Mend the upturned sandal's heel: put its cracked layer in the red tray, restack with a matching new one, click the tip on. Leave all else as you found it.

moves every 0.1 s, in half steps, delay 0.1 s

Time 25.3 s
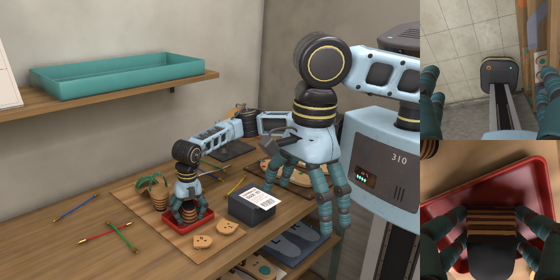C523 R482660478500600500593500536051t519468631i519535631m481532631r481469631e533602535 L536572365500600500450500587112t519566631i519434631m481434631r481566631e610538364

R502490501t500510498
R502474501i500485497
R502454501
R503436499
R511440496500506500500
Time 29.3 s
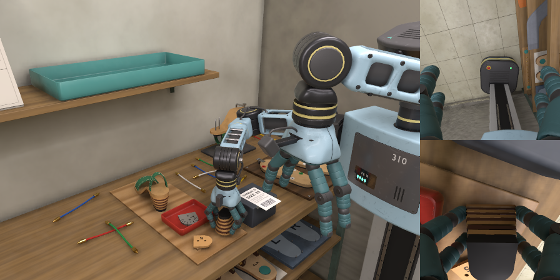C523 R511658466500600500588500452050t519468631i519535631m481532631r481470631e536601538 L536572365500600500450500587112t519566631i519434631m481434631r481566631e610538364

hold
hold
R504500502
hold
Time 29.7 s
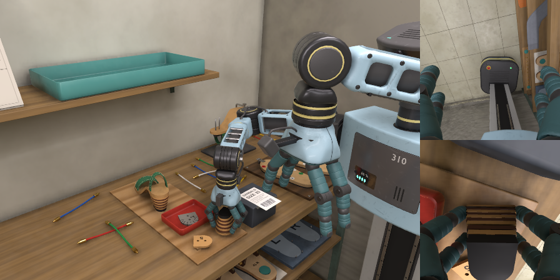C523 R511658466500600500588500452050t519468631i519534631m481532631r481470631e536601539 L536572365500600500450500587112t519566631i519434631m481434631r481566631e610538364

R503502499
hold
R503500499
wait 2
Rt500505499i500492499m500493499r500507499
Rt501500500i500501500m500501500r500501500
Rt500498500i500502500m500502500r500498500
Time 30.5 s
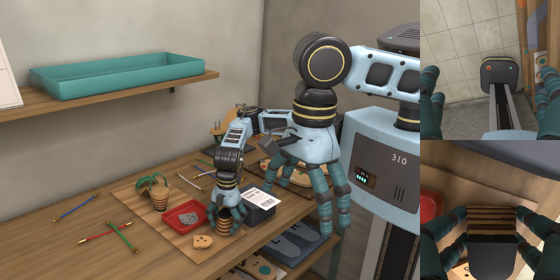C523 R511658466500600500588500452051t519468631i519535631m481532631r481469631e536601539 L536572365500600500450500587112t519566631i519434631m481434631r481566631e610538364

Rt500496500i500504500m500504500r500496500
Rt499493500i500507500m500507500r500490500
Rt499493500m500507500r500490500
Rt500496500i500502500m500505500r500494500
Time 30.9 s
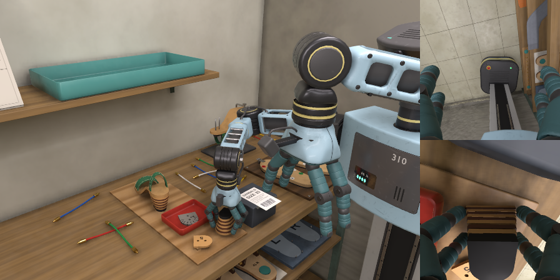C523 R511658466500600500588500452061t519462631i519540631m481537631r481464631e536601539 L536572365500600500450500587112t519566631i519434631m481434631r481566631e610538364

Rm500502500
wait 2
R503502499i500499500
R504508500500502500500
R506510501
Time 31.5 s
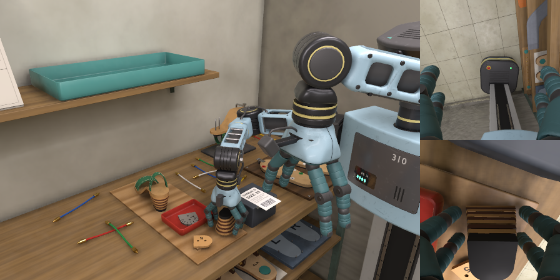C523 R511658466500600500588500452065t519460631i519541631m481540631r481460631e536601539 L536572365500600500450500587112t519566631i519434631m481434631r481566631e610538364

hold
hold
hold
R502500501
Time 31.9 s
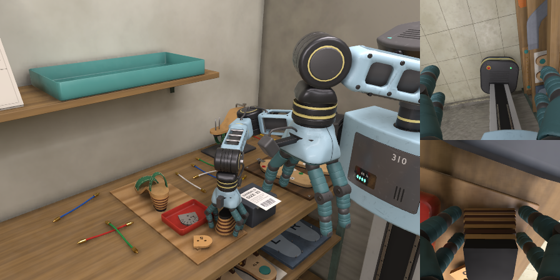C523 R511660466500600500588500452064t519460631i519540631m481540631r481460631e536601539 L536572365500600500450500587112t519566631i519434631m481434631r481566631e610538364

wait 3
R503498499500502500500
R503496499t500505500i500495500m500495500r500505500
hold
R503498499502502501500t500505500i500495500m500495500
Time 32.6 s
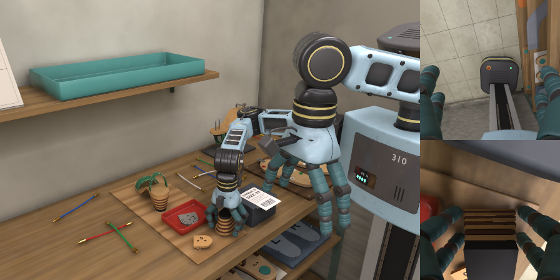C523 R511660466500600500587500451061t519462631i519539631m481538631r481461631e536601539 L536572365500600500450500587112t519566631i519434631m481434631r481566631e610538364

R503498499t500505500i500495500m500495500r500505500
Rt499500500i500495500m500495500r500505500
Ri500499500m500495500r500505500
Rt500501500m500499500r500501500
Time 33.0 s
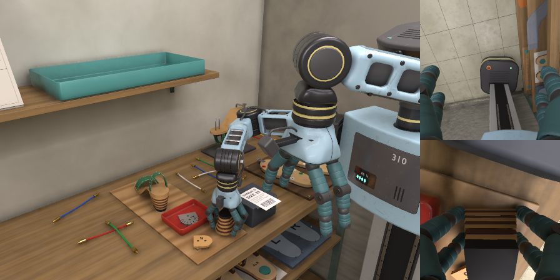C523 R511660466500600500587500450056t518464631i519536631m481534631r481466631e536601539 L536572365500600500450500587112t519566631i519434631m481434631r481566631e610538364

Rt500506499i500494499m500494499r500506499
Rt500510499i500487498m500488498r500512498
Rt500512499i500483498m500484497r500516497
R503496499
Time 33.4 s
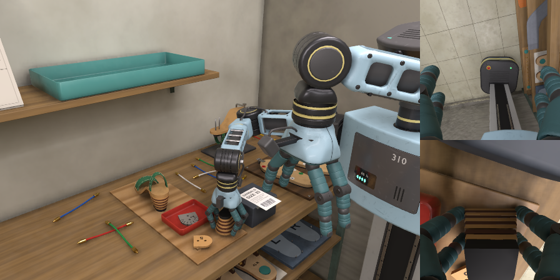C523 R511660466500600500587500450053t518466631i519535631m481533631r481467631e536601539 L536572365500600500450500587112t519566631i519434631m481434631r481566631e610538364

R503484499
R503470499t500510498i500484497
R503448499
R501430503
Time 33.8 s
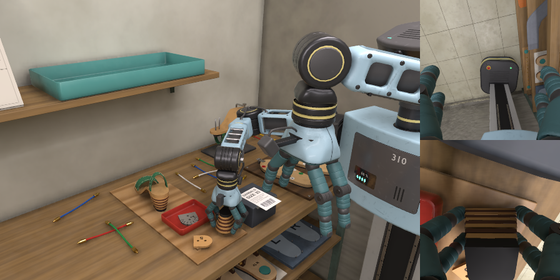C523 R511656466500600500587500450053t518466631i519535631m481533631r481468631e536601539 L536572365500600500450500587112t519566631i519434631m481434631r481566631e610538364

R494416513
R490414528500502500500
R487422555500504500500
R491432583500506500500
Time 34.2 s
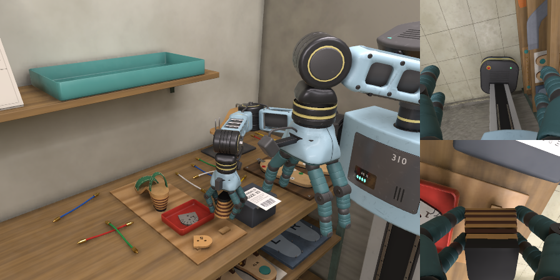C523 R510645469500600500587500450053t518466631i519535631m481533631r481468631e536598540 L536572365500600500450500587112t519566631i519434631m481434631r481566631e610538364

R502440612500508500500
R517446633500510500500
R532450644500510500500e632424578
R543452649501510498500e646426565
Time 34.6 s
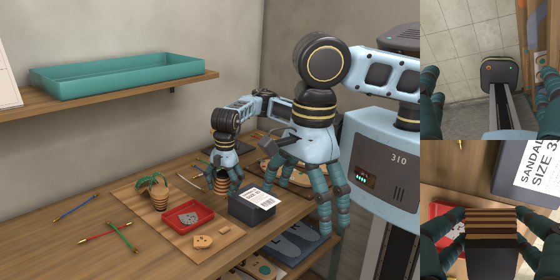C523 R510635487500600500584500446053t518466631i519535631m481533631r481468631e548588551 L536572366500600500450500587112t519566631i519434631m481434631r481566631e610538364

R549456649501510498500e655436549
R551460650501512498500e658446533
R553462651503512499500e654466520
R550462652502512501500e645476506
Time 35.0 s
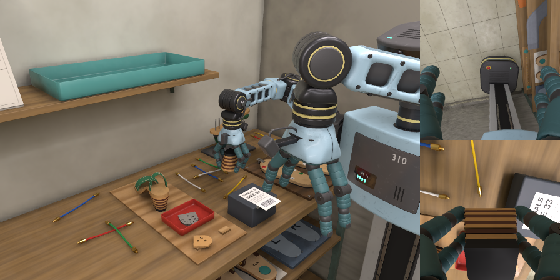C523 R518627514500600499580500440053t518466631i519535631m481533631r481468631e579575561 L536572365500600500450500587112t519566631i519434631m481434631r481566631e610538364

R548464653502510501500e628488496
R542466655501510498500e606494491
R535466658501510498500e579498488
R526466659503510499500e557498489
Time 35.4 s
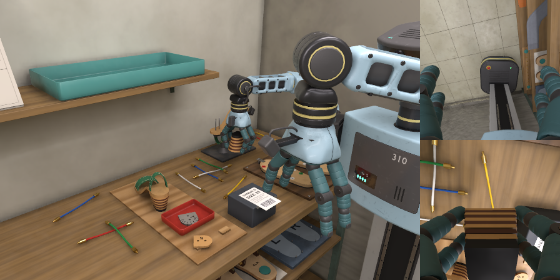C523 R525622539500600499577500436053t518466631i519535631m481533631r481468631e599574560 L536572365500600500450500587112t519566631i519434631m481434631r481566631e610538364

R514468660503510499500e527498494
R501468661503510499500e503496499
R486472659503512499500e474496504
R474474658503512499500
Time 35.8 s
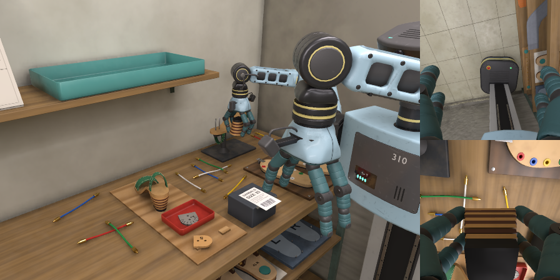C523 R526617562500600498574499432053t518466631i519535631m481533631r481468631e602574559 L536572365500600500450500587112t519566631i519434631m481434631r481566631e610538364

R455476655504512500500
R443478649504510500500
R434482635504510500500
R430490618504508502500
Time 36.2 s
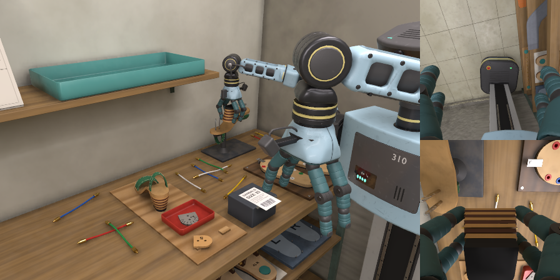C523 R518613587500600498569499428053t518466631i519535631m481533631r481468631e591572561 L536572366500600500450500587112t519566631i519434631m481434631r481566631e610538364

R439512591504508502500
R452530566
R470530539504504500500
R487518520
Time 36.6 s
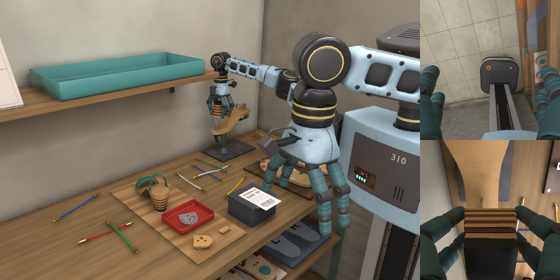C523 R508615602500600498566499425053t518466631i519535631m481533631r481468631e572574559 L536572365500600500450500587112t519566631i519434631m481434631r481566631e610538364

hold
R502502501
hold
hold
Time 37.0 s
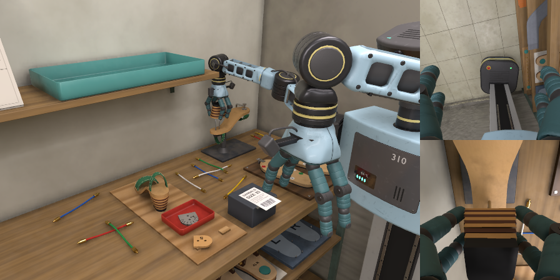C523 R507617603500600500566500425053t518466631i519535631m481533631r481468631e568575559 L536572365500600500450500587112t519566631i519434631m481434631r481566631e610538364

R501504498
R501508498500498500500
R501512498
R501514498
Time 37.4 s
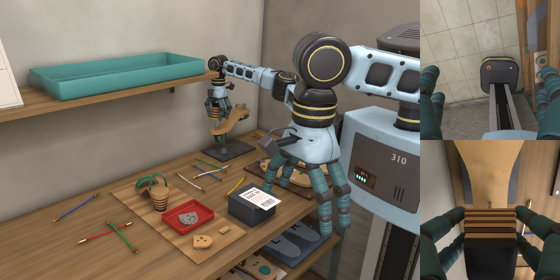C523 R507618603500600500566500425053t518466631i519535631m481533631r481468631e568575559 L536572365500600500450500587112t519566631i519434631m481434631r481566631e610538364

R503518499
R503520497
R503514499
hold
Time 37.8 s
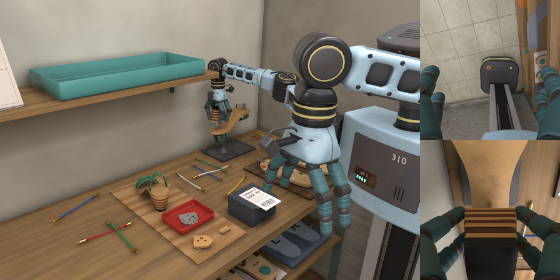C523 R507621603500600500567500425053t518466631i519535631m481533631r481468631e569576559 L536572365500600500450500587112t519566631i519434631m481434631r481566631e610538364

R503500499
hold
hold
R503512499500498500500
R503526499500496500500
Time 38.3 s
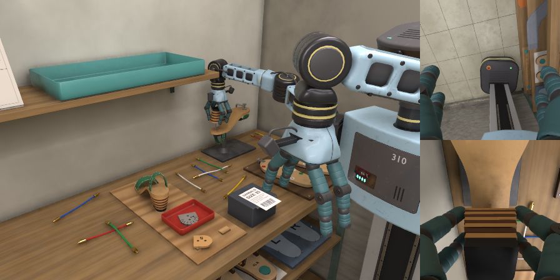C523 R507622603500600500567500425053t518466631i519535631m481533631r481468631e569576559 L536572365500600500450500587112t519566631i519434631m481434631r481566631e610538364

R503540499e507520503
R504544500e505516504
R503542499e506516502
R503536499
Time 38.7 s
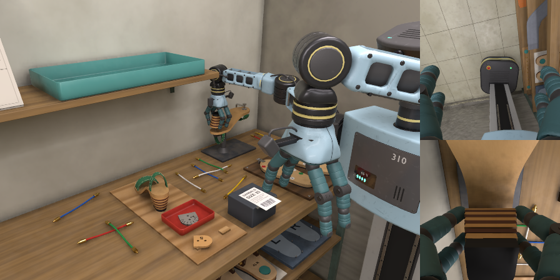C523 R507630603500600500568500427053t518466631i519535631m481533631r481468631e570579560 L536572366500600500450500587112t519566631i519434631m481434631r481566631e610538364

R503522497
hold
hold
R503500499
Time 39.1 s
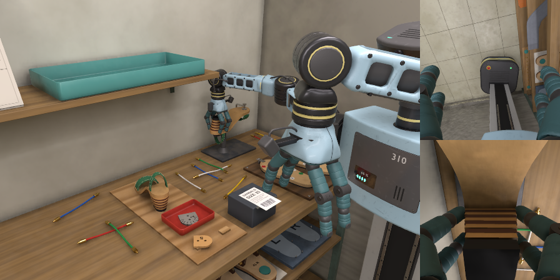C523 R507633603500600500568500427052t518466631i519535631m481533631r481468631e570579560 L536572365500600500450500587112t519566631i519434631m481434631r481566631e610538364

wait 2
Rt500505500i499492499m499492499r499507499
Rt500501500i500500501m500501500r500501500
Rt500498500i500502500m500502500r500498500
Rt500496500i500504500m500504500r500496500
Rt500489500i500510500m500511500r500488500
Rt500489500i500510500m500511500r500488500
Rt500494500i500506500m500508500r500492500
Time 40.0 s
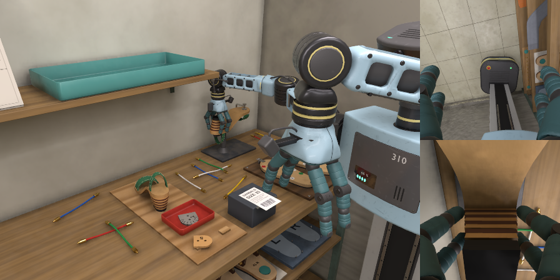C523 R507633603501600500568500427062t518461631i519539631m481537631r481463631e570579560 L536572365500600500450500587112t519566631i519434631m481434631r481566631e610538364

Rm500503500
Ri500499500
hold
R503506499
R503518499500502500500
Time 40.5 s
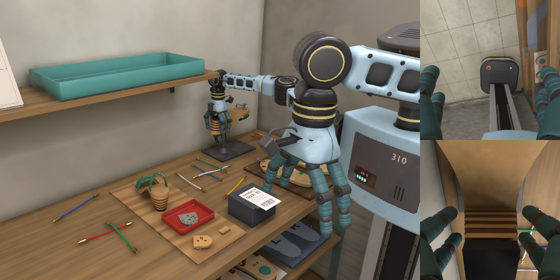C523 R507633603500600500568500427074t518455631i519545631m481545631r481456631e570579560 L536572365500600500450500587112t519566631i519434631m481434631r481566631e610538364

R503532499
R503538499500504500500
R503536499
R503530497
